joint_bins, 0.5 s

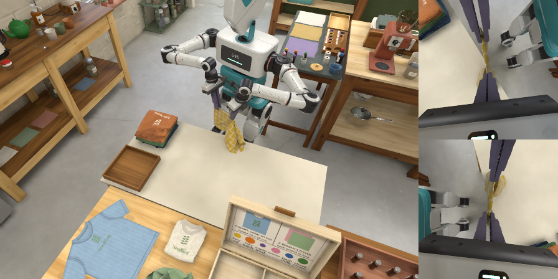R joints 89 18 -77 111 -88 87 11, 357 43 991, 1 26 -97, 99 -13 -3, 9. L joints 92 54 -81 119 -74 87 -31, 373 157 992, -6 -25 -97, -99 13 3, 2. Torso joints 355. Base. Camera 1256 697 2018, -50 -40 -76, -62 78 0

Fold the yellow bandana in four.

119 152 130 142 135 128 119 11 123 105 124 124 125 123 146 0 128 128 128 128
